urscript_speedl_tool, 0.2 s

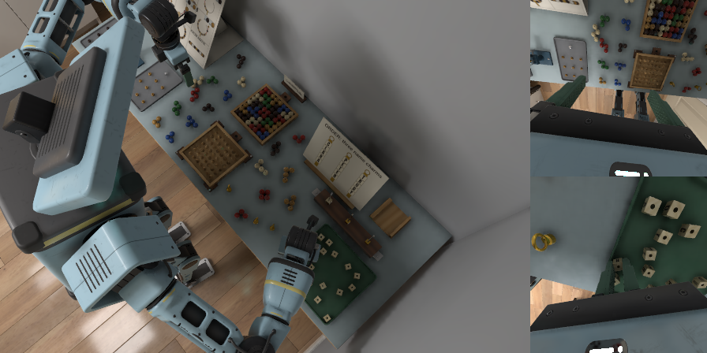R 59 1287 195, 0 100 -1, 97 0 -25, 15. L -277 1018 685, 0 100 0, 58 0 -82, 110. Base. Camera 1310, -3 94 33, 100 3 0

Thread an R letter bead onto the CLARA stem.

speedl(in_tool([0.003, 0.000, -0.032, 0.00, 0.00, 0.00]), a=5) # right
rq_move(255) # right
speedl(in_tool([0.000, 0.000, 0.000, 0.00, 0.00, 0.00]), a=5) # left
rq_move(0) # left
set_base([0.000, 0.000, 0.00])
